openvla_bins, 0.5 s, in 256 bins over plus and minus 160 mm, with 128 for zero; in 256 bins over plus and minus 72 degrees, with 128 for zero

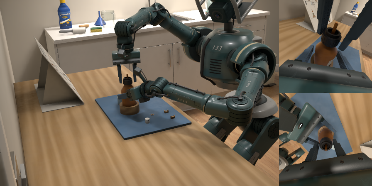R -48 -56 1416, 6 93 36, -99 8 -6, 48. L -47 3 1442, -59 12 80, 75 -29 60, 76. Base. Camera 613, -6 -93 -36

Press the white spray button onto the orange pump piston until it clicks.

126 91 125 128 128 128 110 153 127 93 123 131 125 83 128 128 128
